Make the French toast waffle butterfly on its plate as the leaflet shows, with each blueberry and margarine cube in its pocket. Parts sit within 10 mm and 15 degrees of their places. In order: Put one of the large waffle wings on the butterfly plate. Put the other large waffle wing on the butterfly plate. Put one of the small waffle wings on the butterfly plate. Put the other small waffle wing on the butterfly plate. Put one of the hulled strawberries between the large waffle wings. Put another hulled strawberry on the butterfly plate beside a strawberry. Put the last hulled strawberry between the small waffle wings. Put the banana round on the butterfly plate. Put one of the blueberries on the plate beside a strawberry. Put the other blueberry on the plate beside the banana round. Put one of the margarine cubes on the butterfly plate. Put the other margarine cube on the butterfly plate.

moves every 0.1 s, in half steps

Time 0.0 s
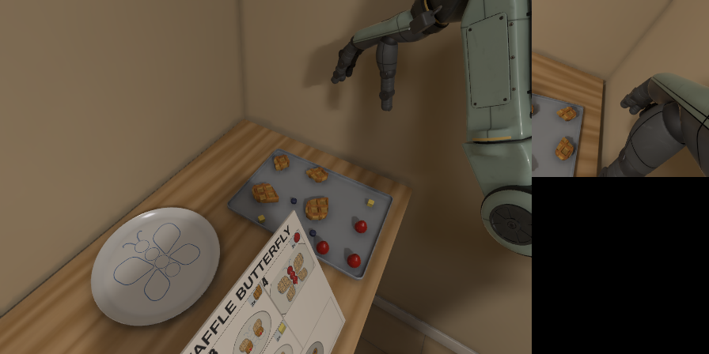C548 R552574381500600500443500582116t519487648i527625649m505626650r484626645e595577302

hold
Rm500498500
Ri497500500m500477498r500488501
Ri495500500m501448482r500451492
Ri493500499m502435455r502429465
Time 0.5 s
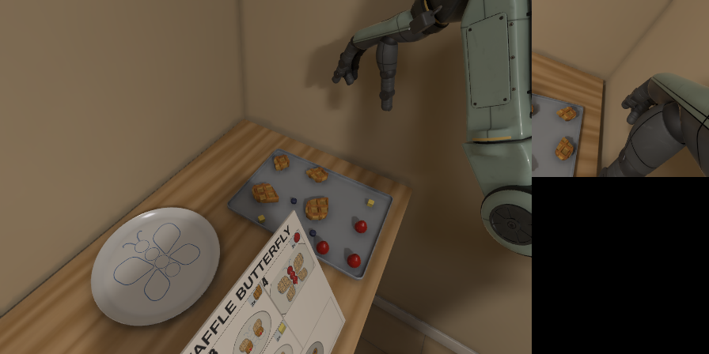C548 R552574382500600500443500582100t519487648i524624649m506587641r483594644e595577302

Rm502452449r503439437
Rm502479463r503471444
hold
Rm501498492r500500491
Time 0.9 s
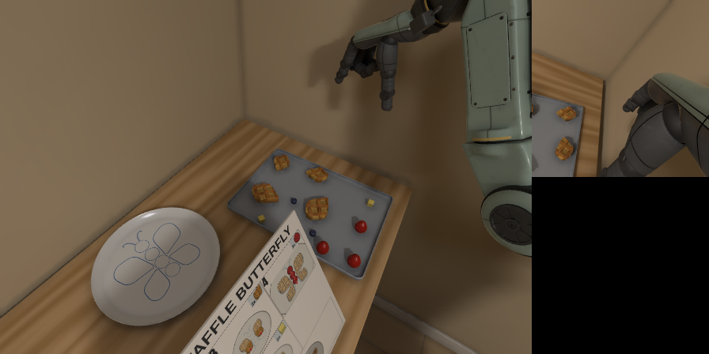C548 R552574381500600500443500582081t520487647i520621650m508553595r486549582e595577302

Ri499500500m500499494
R492504491502494499500t500503501i500497500
R481508477506486498500t500507501i500494500
R469514460507480496500t500510501i500491500
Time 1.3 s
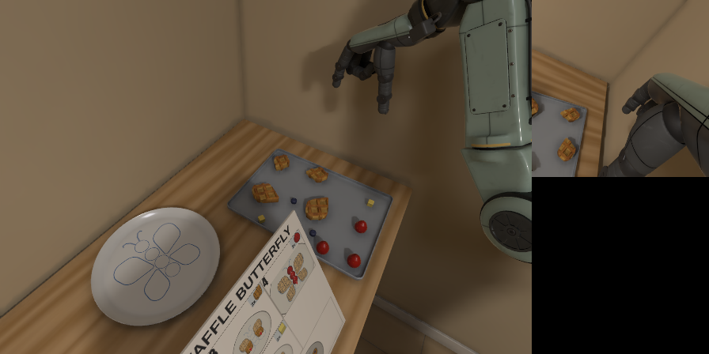C548 R549575378501600503438499578073t520492649i520615650m508552589r487548580e594578300

R459520448509472495500t500511501i500491500
R451524439512464493500t500510500i500490500
R445530429514460491500t500511500i500490500
R439532421515456493500t500510500i500496500
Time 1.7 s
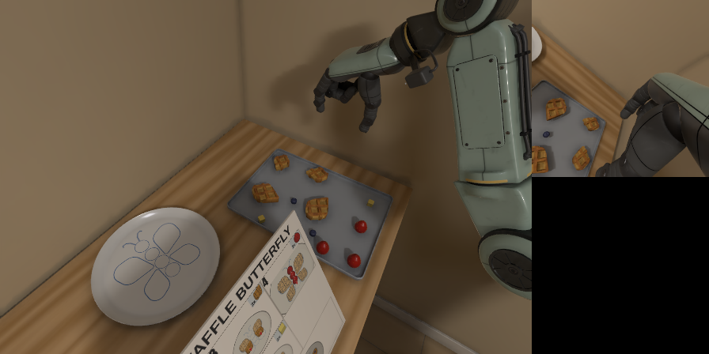C548 R539580366505599512421496561056t520504649i520604650m508552589r487548580e592584291

R436532418516452491500t499500500i499500500
R437532419515454490500t500507500i500490500m500500499r500500498
R443530425514458491500t500499500i500499500m500501500r500500499
R449526436512462493500t500502500i500499500
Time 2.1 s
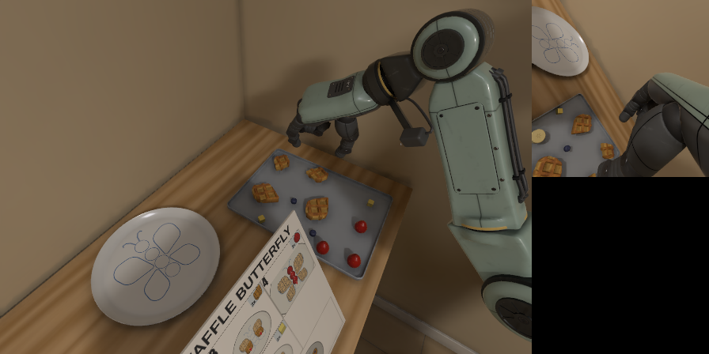C548 R524588348505596528403498526048t520509649i519599650m508553589r487548579e590590279

R456524445509466495500t500504500i500498500
R465518456507474496500t500502500i500501500r500500501
R476514465506480498500m500499500
R485508479504488499500
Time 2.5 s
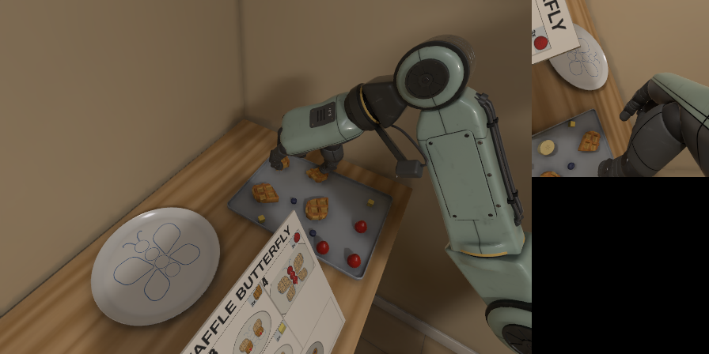C548 R517592339502594534400500507046t520511649i519600650m508553589r487548580e589592273

R495502494500496500500
R500500500
hold
hold
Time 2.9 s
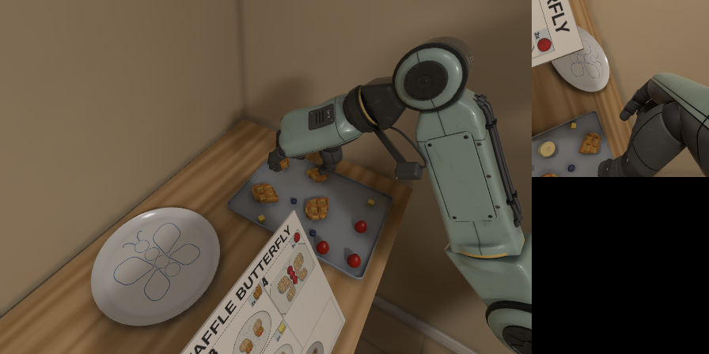C548 R516592339502594534400500506047t520511649i519601650m508552589r487548580e589592273

B504500499
B514500497
B527500494
B539500491
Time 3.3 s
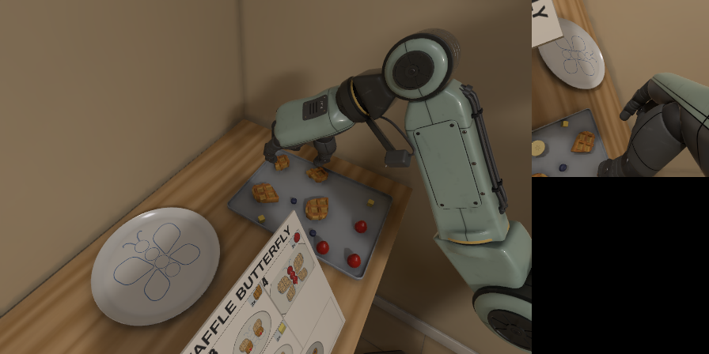C548 R515591344502594534400500507047t520511649i519601650m508552589r487548580e586592278

B547500490
B550499489
B549499488
B544500491
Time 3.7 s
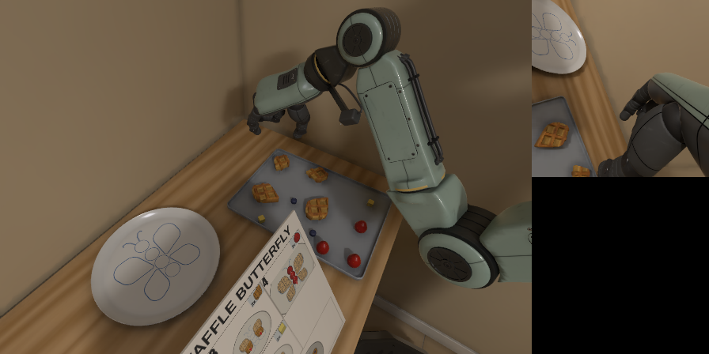C548 R505592369504594534401500511047t520511649i519601650m508552589r487548580e576592298

B535500494
B524500494
B511500497
R503496494
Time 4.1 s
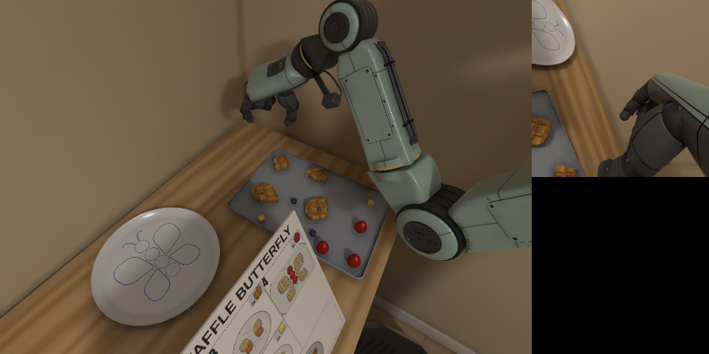C548 R502592378504594533401500512047t520511649i519601650m508552589r487548580e571592308

hold
hold
hold
hold
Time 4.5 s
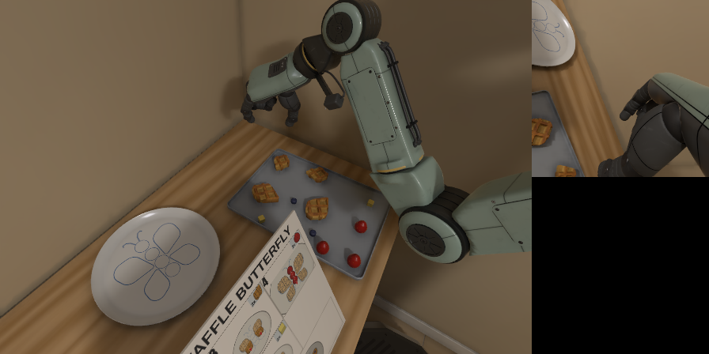C548 R502592378504594534401500512047t520511649i519601650m508552589r487548580e571592308

hold
hold
R499512499493496501500
R494530500484490501500
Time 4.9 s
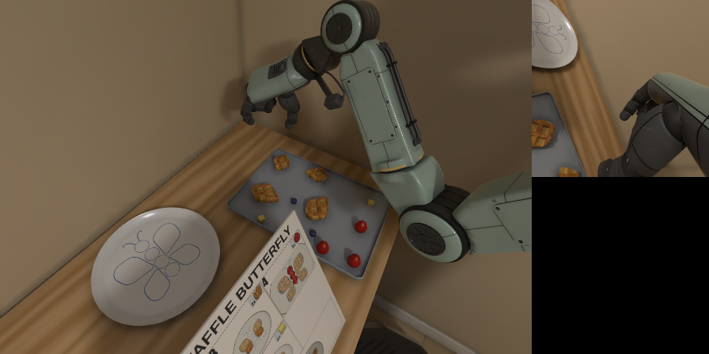C548 R502593377503595532401500511047t520511649i519601650m508552589r487548580e571592308

R491546503476486501500
R490556504472484502500
R489564503466480502500
R487570498463478499500
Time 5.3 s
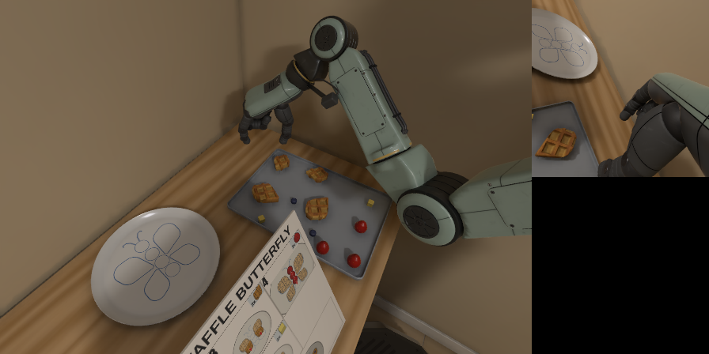C548 R499607376500600507400500496047t520511649i519601650m508552589r487548580e571590314

R489566500465480498500
R487562501468482498500
R489558503470484498500
R494554503475486496500
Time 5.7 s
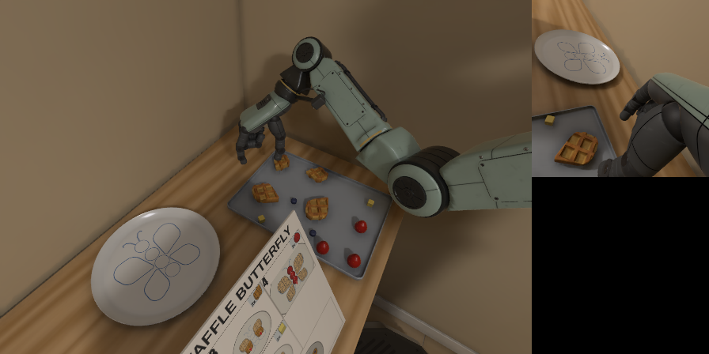C548 R497620376503599485401500483047t520511649i519601650m508552589r487548580e568583323

R496548501477486497500
R496538501480490497500
R497528503486494497500
R500516503
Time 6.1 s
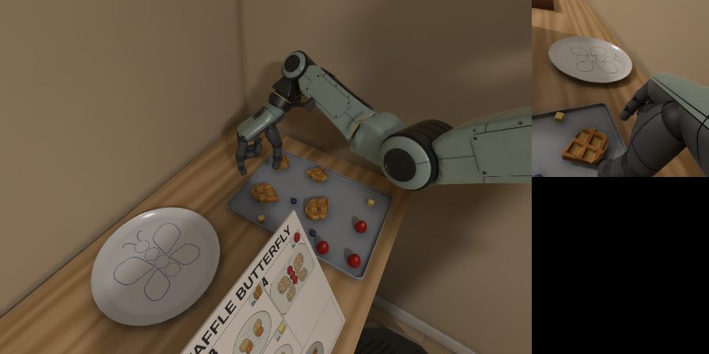C548 R497629375508595469403500475047t520511649i519601650m508552589r487548580e564576331

R500504500500498500500
R501500499
hold
R501502499i500499500
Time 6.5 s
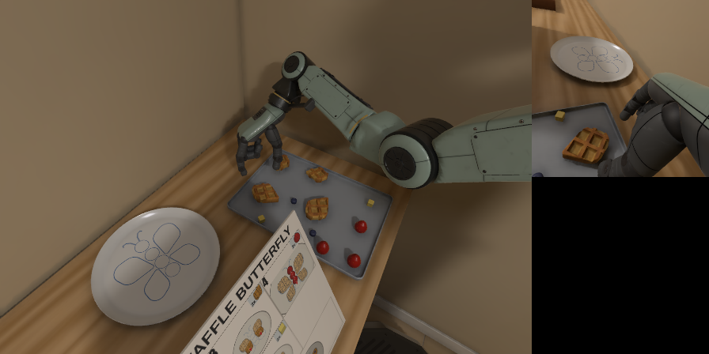C548 R497629375508595470403500474047t520511649i519601650m508552589r487548580e564575331

R505508487493502498500t500502500i500498500
R508518473485502495500t500509499i501491499m500500498r500500497
R509530466479500495500t500501500i500499500m500501500r500500499
R511538468478500494500t500499500m500500501r500500501
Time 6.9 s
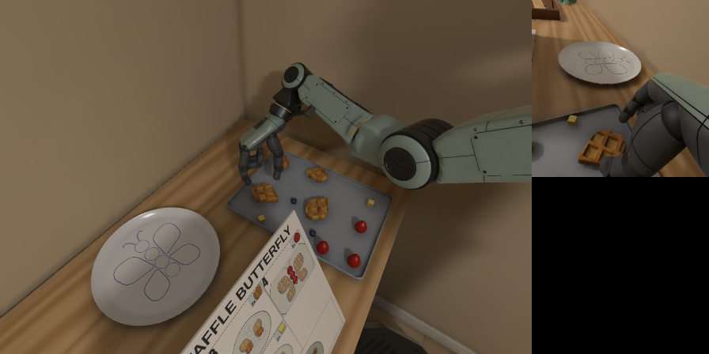C548 R499634369511590458403500474040t519515649i520596650m508553589r487548578e564576331

R506542480482502495500r500500502
R502542493489502497500r500500501
R501532499496500498500
R501522499
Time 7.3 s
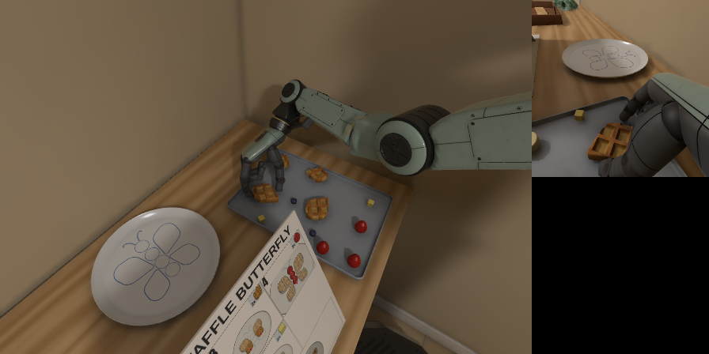C548 R499642367513586451403500475044t520513649i519599650m508552590r487548580e562572335

R500512500
hold
R500500500500500500500
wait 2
Rt500501500i500499500
Rt500505500i500496500
Ri500495500
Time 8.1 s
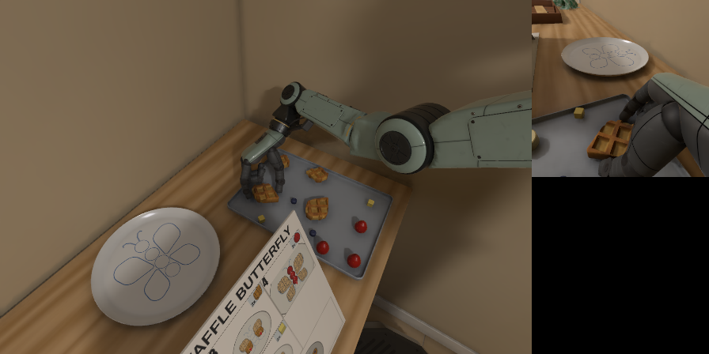C548 R499643367512587451403500475043t520514649i520598650m508552590r487548580e562571336

Rt500505500
Rt500504500i500495500
Rt500504500i500495500
Rt500500499i500498500
Rt500504499i500495499m500500498r500500498
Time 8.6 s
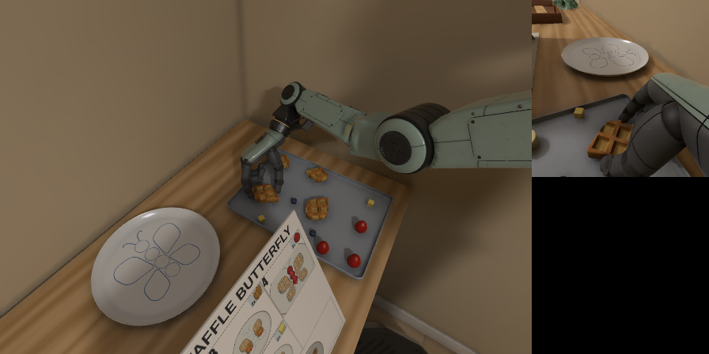C548 R499643367512587451403500475037t519517649i519593650m508552590r487548580e562571336

R500496500t501506499i501494499m500499496r500500496
R500482500t501508499i501493499
R499466501500502500500m500500496r500500496
R496452498500508500500t500507500m500500496r500500497
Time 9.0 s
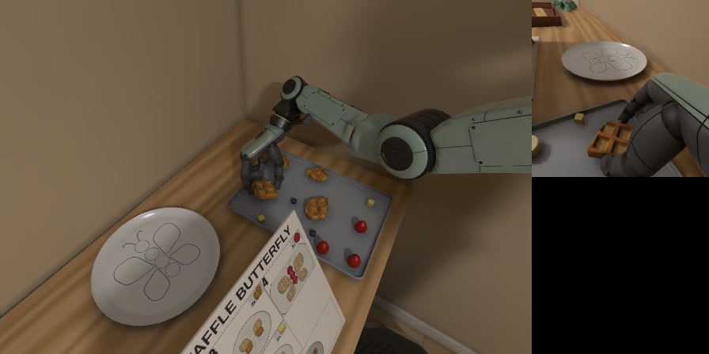C548 R499638367512587452403500477034t520519648i520591650m508552585r487549575e563573334

R490442495500516500500m500500496r500500497
R466446485500524500500m500500496r500501497
R434456471500530500500
R409474462497534500500m500501497r500501497
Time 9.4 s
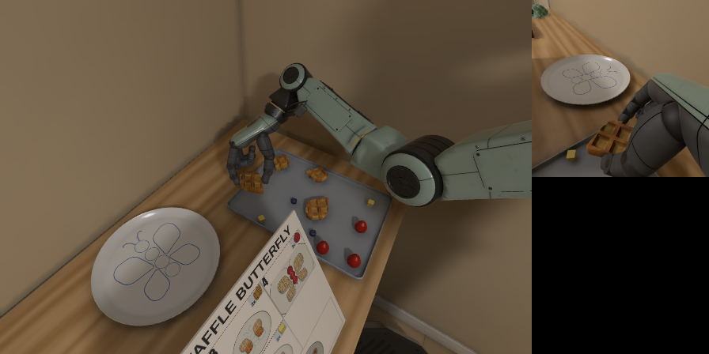C548 R491628364504587451400500493033t520520649i520591650m508552581r487549572e565580326

R398490459497536500500t500507499i500493499
R397498457499538501500
R398500456500540503500m500501498r500501499
R401502459501540501500
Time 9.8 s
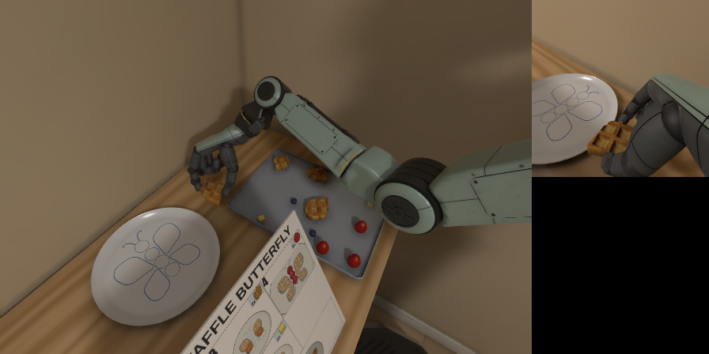C548 R468626355490587451402501521032t520521649i519591650m508553579r487550570e560584316

R404504459501538501500
R415508465500534503500
R430518470500530503500
R452526479501526501500
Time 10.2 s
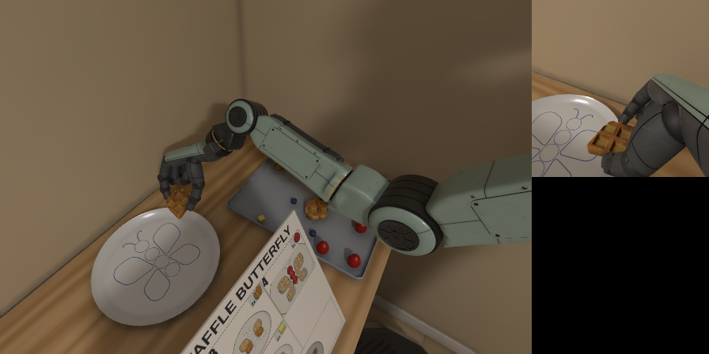C548 R448628347478586455411501545032t520521648i519590649m508553577r486551569e556586308

R475530488501522501500
R489522494501514501500
hold
hold
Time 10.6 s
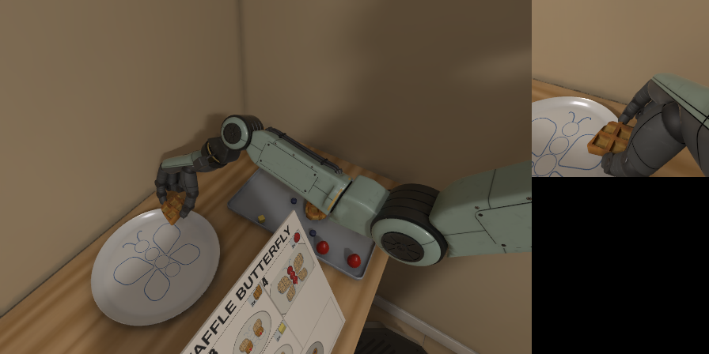C548 R445633346473587458416500554031t520521648i519590649m508553577r486551569e556587305

R493504484
R485506467
R480514456
R480522453
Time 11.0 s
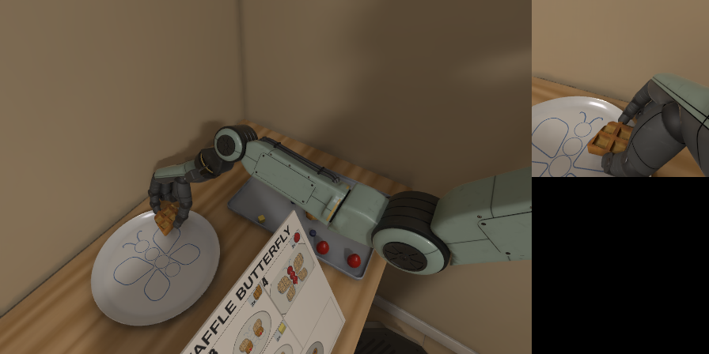C548 R442634340473587458416500554031t520522648i519590649m508553577r486551569e556588302

R485532464
R492536483
R499532496
R500524500
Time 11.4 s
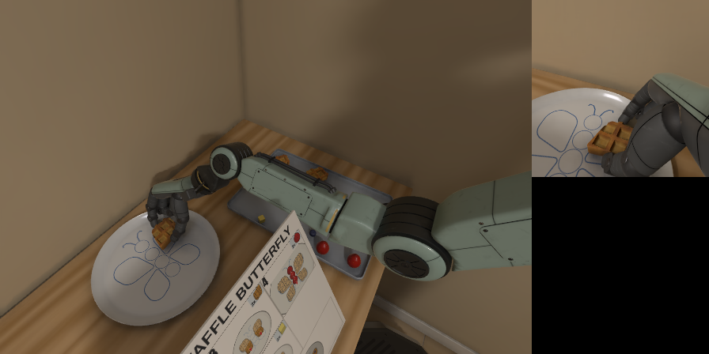C548 R440642335473587458416500554031t520522648i519589649m508553577r486551569e555589299

R500512500
R500502500
hold
hold
R501498499500494500500
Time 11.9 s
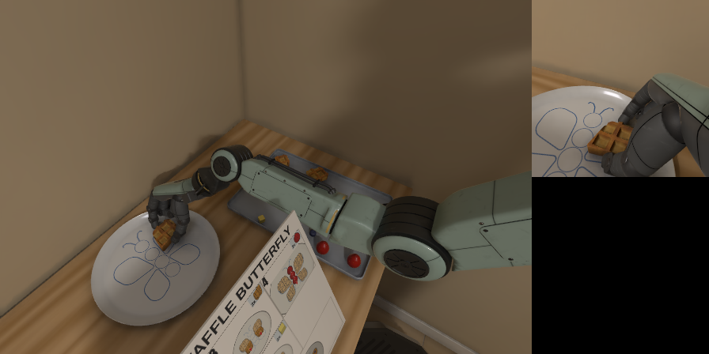C548 R440643335473587458416500554031t520522648i519589649m508553577r486551569e555589299

R501496499500486500500
R501496499500486500500
R501500499500488500500
hold
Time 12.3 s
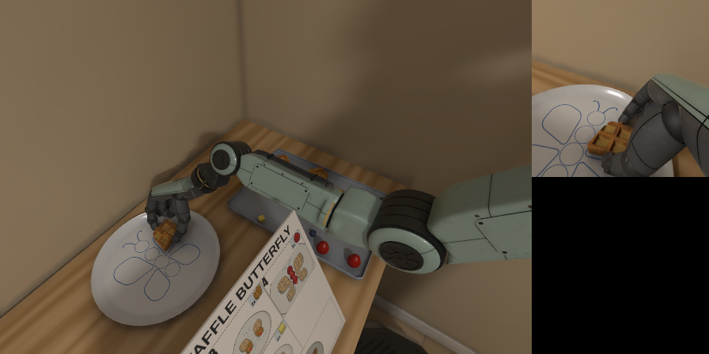C548 R440643334477587456411500546031t520522648i519589649m508553577r486551569e553587302

hold
hold
Rt500503500i501497500
Rt500499500i500500501
Ri500501500
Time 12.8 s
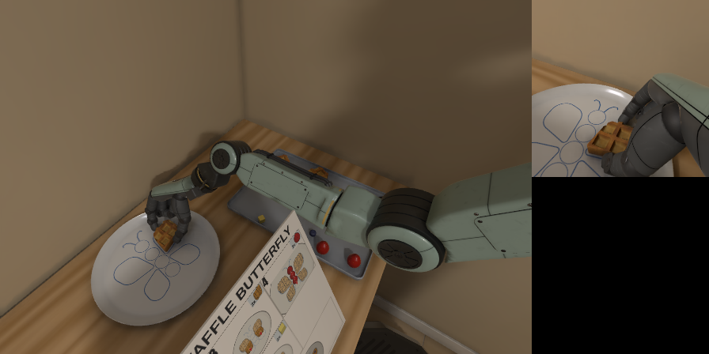C548 R440643334477587456411500545031t520521648i519590650m508553577r486551569e553587302

Rt500499500
Rt500499500i500501499
Rt500499500i500501500
Rt500495500i500505500m500500501r500500501
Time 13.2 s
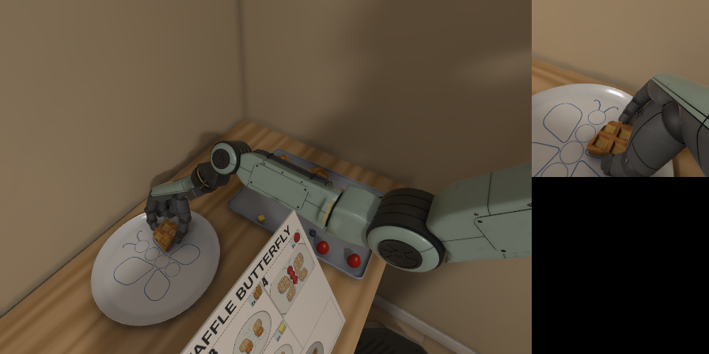C548 R440643334477587456411500545035t519519649i519592649m508553577r486551569e553587302

Rt500492500i500509500m500499506r500499505
Ri500507500m500499508r500499506
Rt500497500m500499509r500498507
Rm500500506r500499505
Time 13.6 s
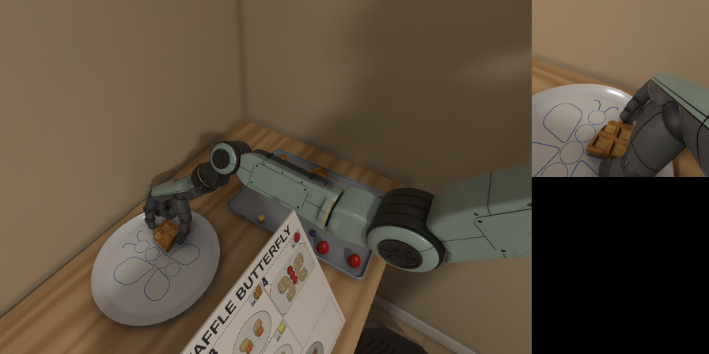C548 R440643334477587456411500545045t519512649i519600650m508552585r487549575e553587302

Rt500501500m500500504r500499504
hold
hold
R500490500
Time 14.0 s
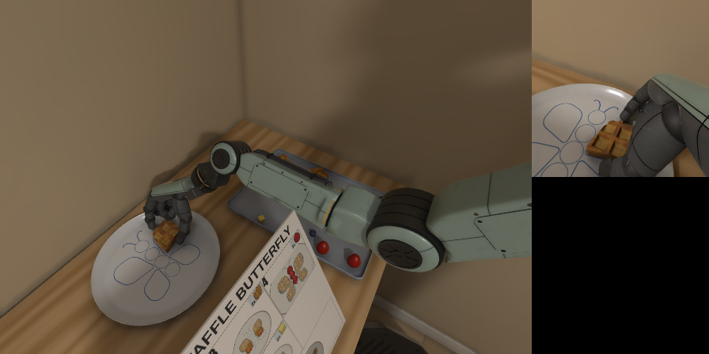C548 R440643334477587456411500545044t519513649i519600650m508552589r487548579e553587302

R500474500
R507456502501498499500
R515442505503492497500
R538444511506488497500
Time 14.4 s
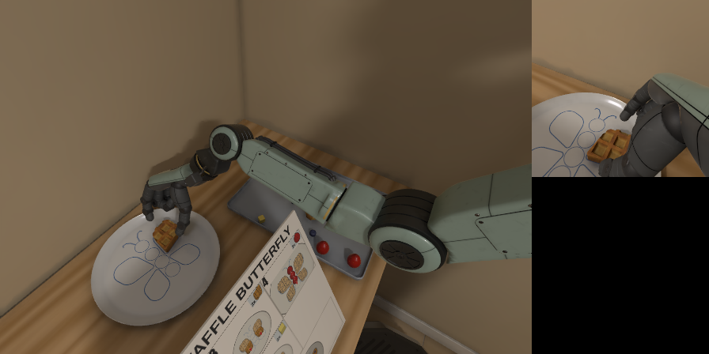C548 R443632335479588457409499542044t519513649i519600650m508552589r487548579e554587302

R569456520510486496500
R594470527513484493500
R605482530513484493500
R608492530513484493500
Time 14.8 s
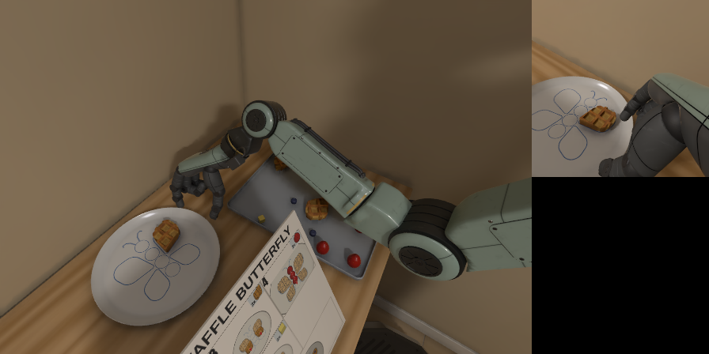C548 R461627340486592463406499534044t519513649i519600650m508552589r487548579e564592301

R610496529513486493500
R611498530513486493500
R609500531511488495500
R609500531511488495500
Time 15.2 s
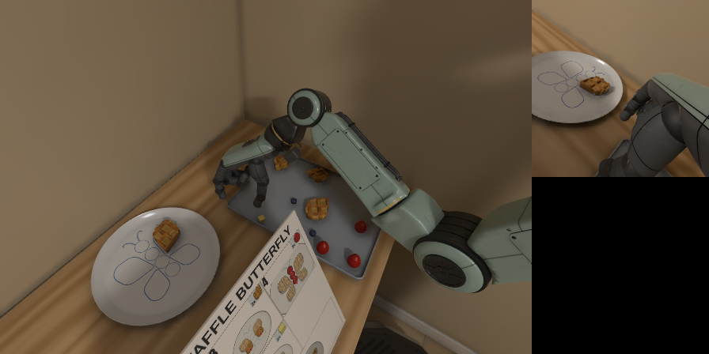C548 R488626348492596473403499524044t519513649i519600650m508552589r487548579e575597298

R611502530513490493500
R611504530514492495500
R610504529514492495500
R607504528514494495500
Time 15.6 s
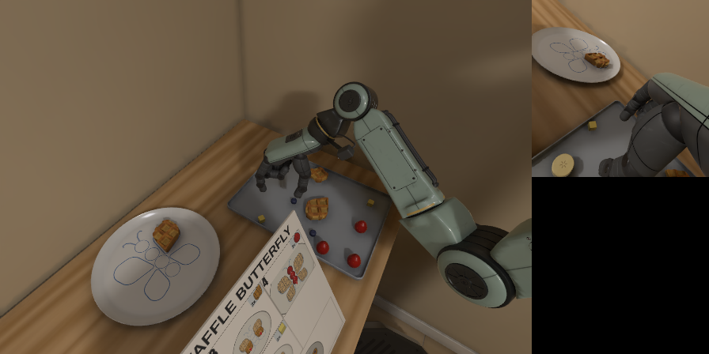C548 R513626354496599484402499518044t519513649i519600650m508552589r487548579e585600294

R604506528511496495500
R595512525510496496500
R581514522510496496500
R559518516509498495500
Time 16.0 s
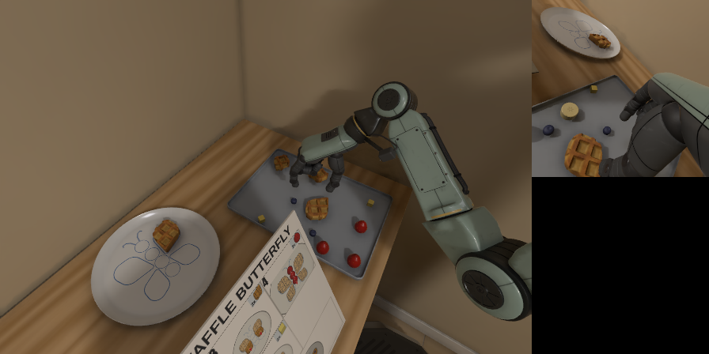C548 R532629360498600492401499515044t519513649i519600650m508552589r487548579e592601289

R538522511507498496500
R521520505
R508510503501498499500
hold
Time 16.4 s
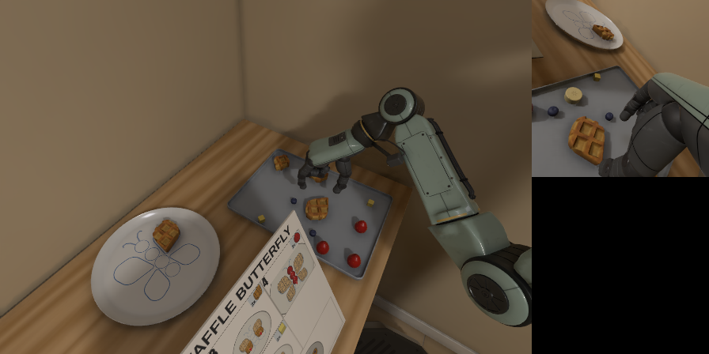C548 R536632361499600495401500514044t519513649i519600650m508552589r487548579e594602287

hold
hold
R498504486
R495510472
R495520466
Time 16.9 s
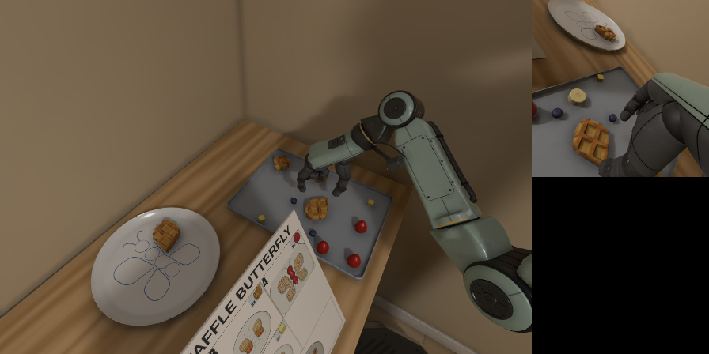C548 R536633359499600495401500514044t519513649i519600650m508552589r487548579e595602285

R495530469
R496534482500502500500
R499534493
R500528497
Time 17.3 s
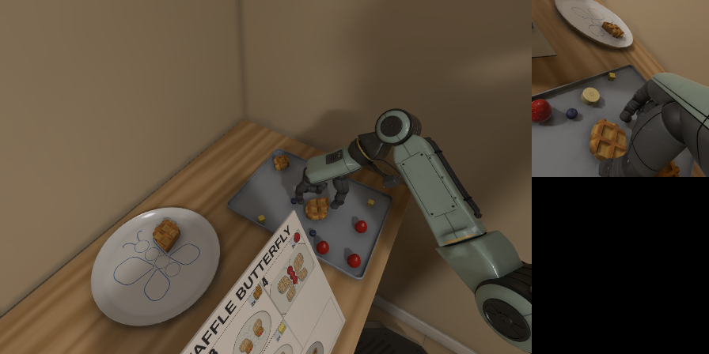C548 R535640353500600495401500515044t519513649i519600650m508552589r487548579e596603279

R500520500
R500510500
hold
hold
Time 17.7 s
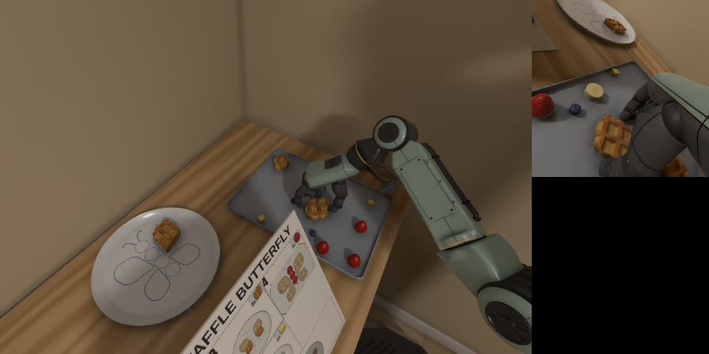C548 R535643353499600495401500515044t519513649i519600650m508552589r487548579e597603278

hold
Rt500504500i500496500
Rt500505500i500494500
Rt500505500
Rt500504500i500495500
Rt500504500i500495500
Rt500499500i500499500
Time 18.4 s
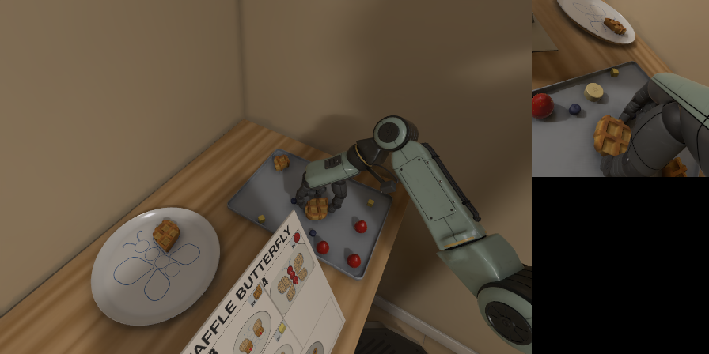C548 R535643353499600495401500515036t519518649i519593650m508552589r487548579e597603278

Rt501503500i501497500
Rt501506500i501495500m500500496r500500497
Rr500500496
Rt500507499i501494499m500500496
Ri501493499m500500496r500500497
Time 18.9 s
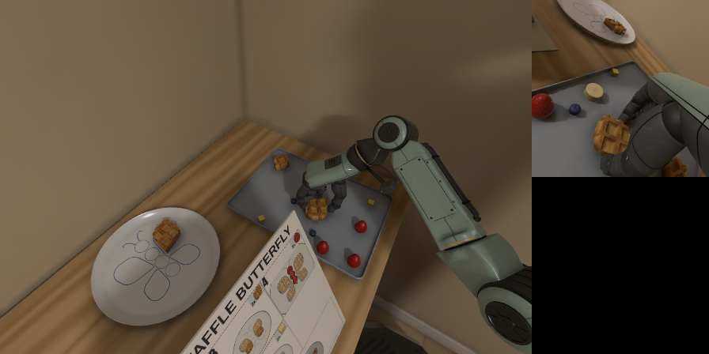C548 R535643353499600495401500515034t520520649i520592650m508552585r487548576e597603278

Rm500500496r500500497
Ri500494500m500500496r500500497
R500496500m500500496r500501497
R500486500e499486501
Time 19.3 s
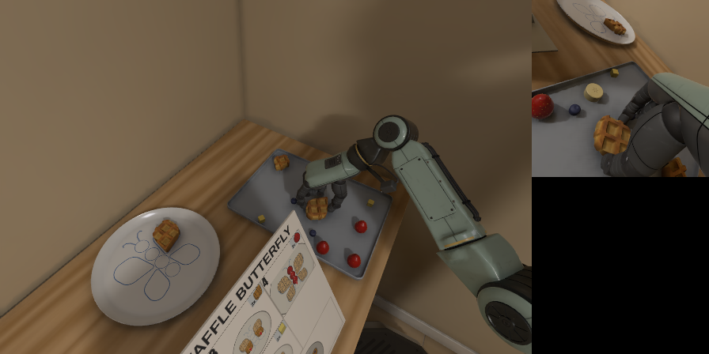C548 R535642353499600495401500515033t520520648i520591650m508552580r487549572e597603278

R500470500e500468500
R500458500m500501499r500501498e499458501
R500450500t500507499i501493499e500458503
R500450500e500460503
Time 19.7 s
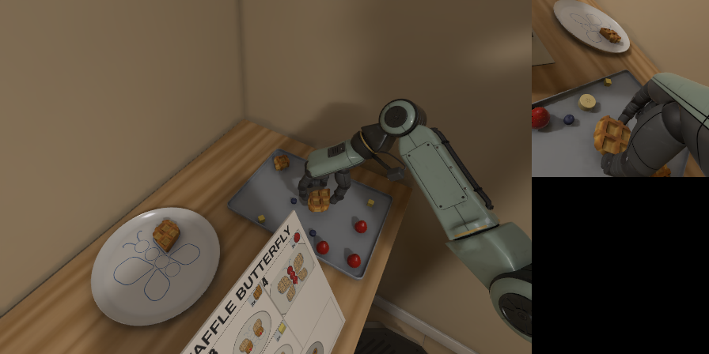C548 R535632353499600495401500515032t520521648i520590650m508553578r487550570e596595279

R500458500e499460501
R500460500e499460501
R500460500e500460500
R500460500e500460500
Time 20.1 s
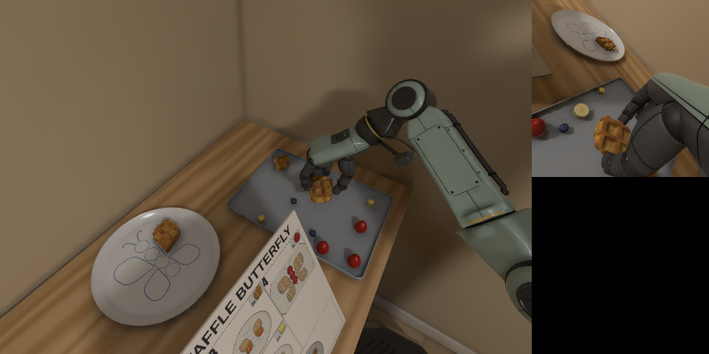C548 R535624353499600495401500515031t520521648i520590650m508553578r487550570e596586279

R500462500e500460500
R500460500e500460500
R500466500e500460500
R500480500e501466499
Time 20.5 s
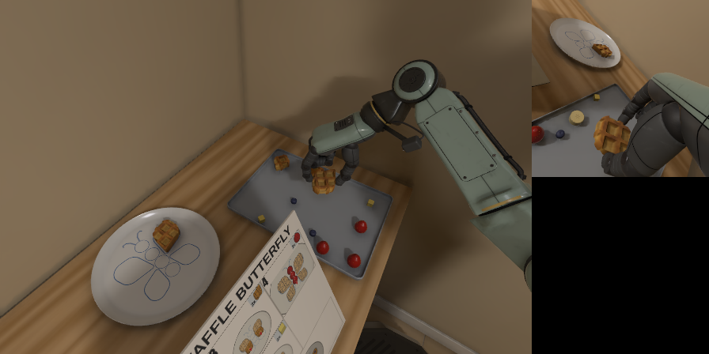C548 R535615353499600495401500515031t520522648i520590650m508553578r487550570e596577279

hold
hold
hold
hold
hold
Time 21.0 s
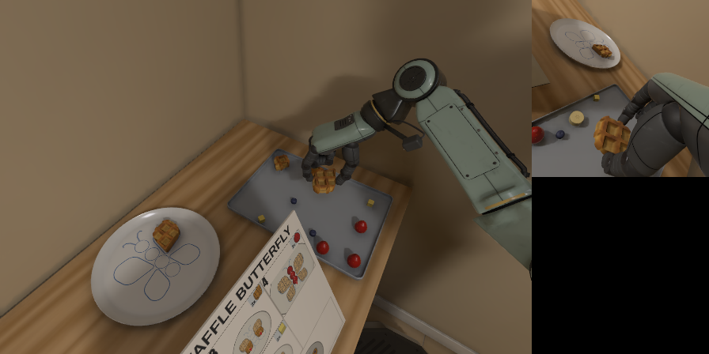C548 R535615353499600495401500515031t520522648i520589650m508553578r487550570e597575279

R482494492
R459488486
R438484478500502500500
R423482474500504500500
